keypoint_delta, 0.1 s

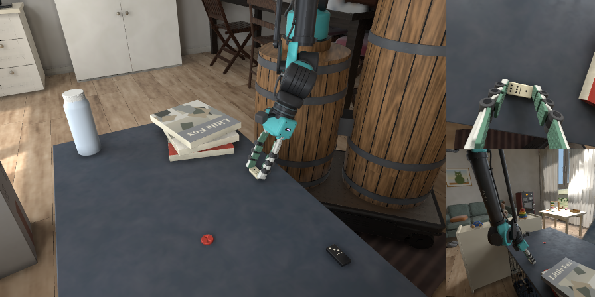R 83 503 713, -39 90 -19, -44 0 90, 46. Camera 545, -1 53 85, 100 3 0

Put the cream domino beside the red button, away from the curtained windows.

R500495501495499507503499491
